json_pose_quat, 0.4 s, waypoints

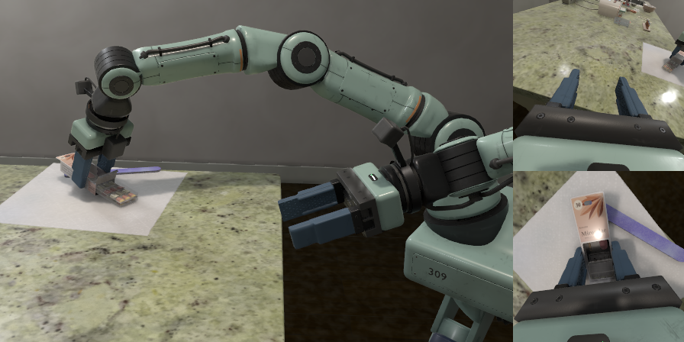R 404 -637 28, 3 -43 -90, -100 -5 0, 42. L 414 -171 107, 73 -62 -29, -65 -76 0, 60. Camera 907 182 429, -70 -60 -39, -65 76 2
{"right": {"position": [0.404, -0.637, 0.028], "rotation": [0.152, 0.707, -0.672, 0.163], "gripper": 0.042}, "left": {"position": [0.414, -0.171, 0.107], "rotation": [0.206, 0.754, -0.277, 0.559], "gripper": 0.060}}

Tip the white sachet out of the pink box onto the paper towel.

{"right": {"position": [0.406, -0.653, 0.033], "rotation": [0.212, 0.690, -0.655, 0.222], "gripper": 0.037}}
